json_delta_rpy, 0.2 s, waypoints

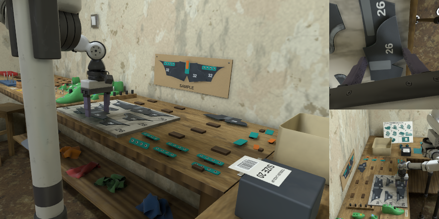R 497 137 39, 0 0 -100, -100 1 0, 78. Base. Camera -103 -539 280, 82 52 -24, 54 -84 6

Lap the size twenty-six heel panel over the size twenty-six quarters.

{"arm": {"position": {"x": 1.0, "y": 0.3, "z": -4.0}, "grip": 0.61}, "base": {"forward": 0.1, "left": 0.0, "turn_left": 0.0}}
